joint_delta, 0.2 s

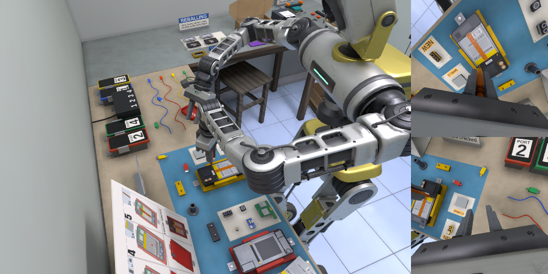R joints 39 69 -53 118 -113 57 6, 435 -243 913, 39 32 -86, 63 -78 0, 30. L joints 80 3 -98 83 -99 81 -138, 403 -60 889, 0 0 -100, 64 77 0, 14. Torso joints 449. Base. Camera 523 553 1615, -12 -69 -71, -98 20 -3

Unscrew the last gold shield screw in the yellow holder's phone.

R500500500499500500499500 L499499496496500495446486
